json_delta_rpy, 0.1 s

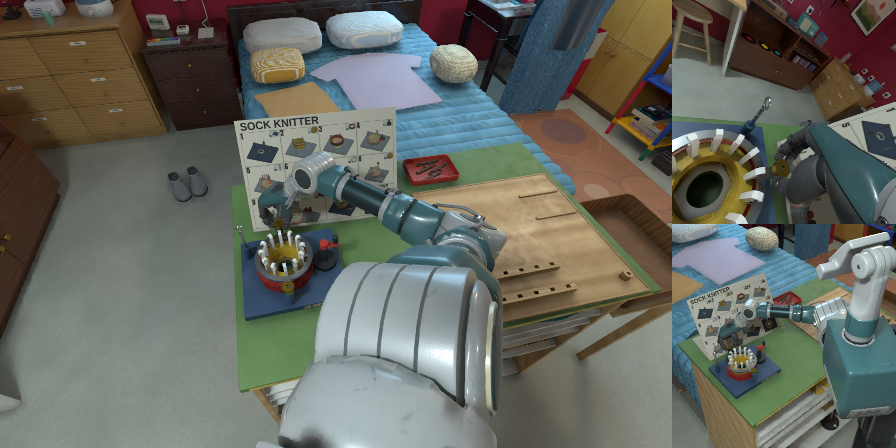R 400 -534 97, 0 1 -100, 100 -6 0, 18, tips 13 30 125, 24 63 126, 6 63 126, -10 41 57, -21 40 52. Base. Head -70 50. Camera 78 -79 741, 22 -60 -77, -94 -34 0

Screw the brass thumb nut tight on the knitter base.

{"arm": {"position": {"x": 0.0, "y": 0.0, "z": 0.5}, "rotation": {"roll": -0.1, "pitch": -0.1, "yaw": -8.1}, "grip": 0.03}}
